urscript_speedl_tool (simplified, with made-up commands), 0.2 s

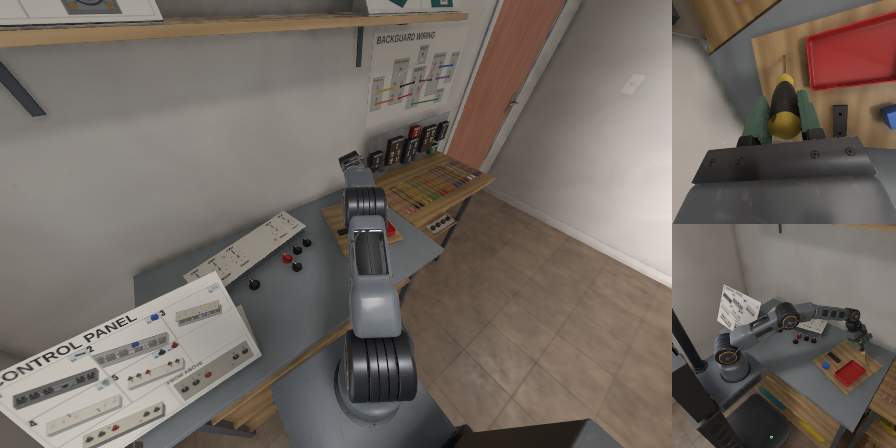R 112 583 798, 31 88 36, 36 24 -90, 32. Base. Camera 750, 0 71 71, 100 0 0

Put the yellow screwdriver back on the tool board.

speedl(in_tool([0.002, 0.000, 0.003, 0.00, 0.00, 0.00]), a=5)
rq_move(193)
set_base([0.000, 0.000, 0.00])
